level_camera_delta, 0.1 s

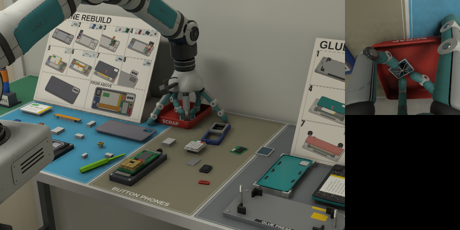R 16 639 1491, 2 100 -2, 3 2 100, 34, tips 0 -26 132, 105 -34 136, 14 20 132, -15 20 133, -105 -34 136. Base. Camera 644, -2 39 92, 100 4 0

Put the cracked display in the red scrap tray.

R500500500500500500503t500498500i499500500m501501500r499501500l499500501 B500500500
